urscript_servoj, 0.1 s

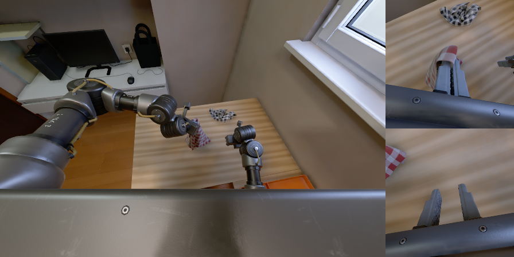R joints 1 -3 3 105 -17 -94 11, 457 -238 123, 21 1 -98, 6 -100 0, 29. L joints 74 15 -99 117 -59 -59 140, 492 -7 298, 59 -36 -72, -56 -83 -4, 2. Torso joints 943. Base. Head 0 58. Camera 119 -1 844, 53 0 -85, 0 -100 0
servoj([0.0244, -0.0469, 0.0557, 1.8289, -0.3038, -1.6453, 0.1843]) # right
rq_move(188) # right
servoj([1.2974, 0.2613, -1.7285, 2.0472, -1.0365, -1.0276, 2.4477]) # left
rq_move(250) # left
set_torso([0.943])
set_base([0.000, 0.000, 0.0000])
set_head([0.0001, 1.0136])

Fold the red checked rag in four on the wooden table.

servoj([0.0248, -0.0463, 0.0541, 1.8287, -0.3036, -1.6455, 0.1856]) # right
servoj([1.2960, 0.2561, -1.7177, 2.0779, -1.0279, -1.0645, 2.4533]) # left
rq_move(246) # left
set_base([0.000, 0.000, -0.0002])
